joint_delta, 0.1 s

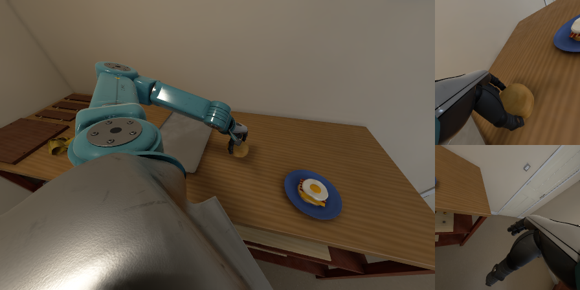R joints 20 77 9 127 72 -87 34, 414 -388 261, 0 0 -100, 100 0 0, 96, tips 15 -12 123, 21 106 124, 4 106 125. L joints 87 92 -102 135 38 -61 75, 385 388 101, 0 0 -100, -96 -27 0, 44, tips 15 -7 125, 15 -88 126, 6 -44 66. Torso joints 343. Base. Head 59 46. Camera 98 69 540, 36 60 -72, 86 -52 0

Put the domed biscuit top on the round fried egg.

R499499501500500500499500 L500378518466503443549496t500497500i500502500m500500500 B500500500 E499500
